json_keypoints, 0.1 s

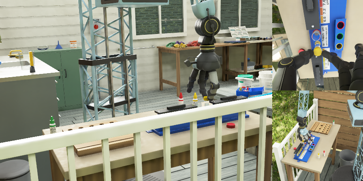R 627 -61 125, 1 -1 -100, -89 45 -1, 21, tips 0 -23 176, 30 110 168, 0 21 178, -30 109 168. Camera 1372 -1140 432, -72 66 -21, 68 73 -5
{"arm": {"points": [626.0, -59.7, 244.6, 645.7, -69.8, 124.8, 608.6, -51.2, 124.4], "thumb": [0.0, -23.3, 175.7], "index": [30.3, 110.0, 168.3], "middle": [0.0, 21.5, 177.9], "ring": [-30.3, 109.3, 168.2]}}

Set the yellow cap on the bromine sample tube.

{"arm": {"points": [627.0, -59.9, 236.4, 639.9, -66.6, 116.6, 616.5, -54.9, 116.3], "thumb": [0.0, -19.8, 174.9], "index": [30.3, 109.9, 168.4], "middle": [0.0, 17.5, 176.8], "ring": [-30.3, 109.4, 168.1]}}
